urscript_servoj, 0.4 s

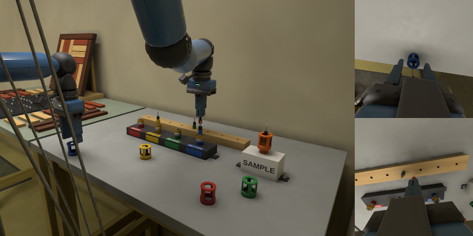R joints -19 28 65 0 -93 17, 577 -47 950, 1 0 -100, 3 -100 0, 2. L joints -8 -36 125 0 -89 7, 211 197 910, 0 0 -100, -1 -100 0, 54. Torso joints 830. Base. Camera -167 -515 1203, 76 58 -30, 61 -79 0
servoj([-0.3284, 0.4910, 1.1389, -0.0027, -1.6232, 0.3000]) # right
rq_move(251) # right
servoj([-0.1362, -0.6312, 2.1746, 0.0002, -1.5467, 0.1295]) # left
rq_move(108) # left
set_torso([0.830])
set_base([0.000, 0.000, 0.0000])

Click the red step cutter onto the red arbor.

servoj([-0.5169, 0.4700, 1.2232, 0.0006, -1.6903, 0.3882]) # right
rq_move(255) # right
servoj([-0.1373, -0.6315, 2.1748, 0.0001, -1.5464, 0.1305]) # left
set_base([0.000, 0.000, 0.0001])
